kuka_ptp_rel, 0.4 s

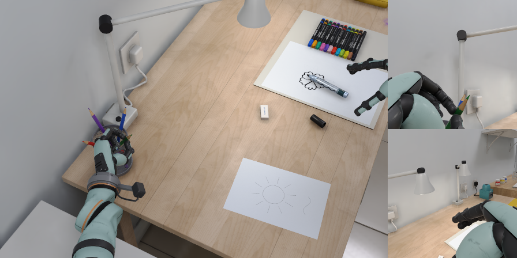R joints 79 43 -32 139 79 -126 162, 494 -22 283, 35 69 -63, 93 -36 12, 81, tips 13 -10 103, 18 89 104, 3 90 105. L joints 29 80 -28 90 59 21 56, 643 402 123, 63 -66 -41, -75 -37 -55, 0, tips 15 -30 90, 16 -45 92, 5 -36 56. Torso joints 124. Camera 3 440 910, 61 -18 -77, -30 -95 -1

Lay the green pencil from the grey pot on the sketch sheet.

R: PTP_REL {A1 -0.02, A2 -0.02, A3 -0.01, A4 -0.05, A5 -0.05, A6 0.05, A7 -0.07}
L: PTP_REL {A1 -10.25, A2 -1.03, A3 18.00, A4 10.26, A5 13.55, A6 -12.38, A7 -9.13}
L: GRIP(0.1)
L: SET_middle({middle_x 0.0, middle_y -0.1, middle_z -2.5})
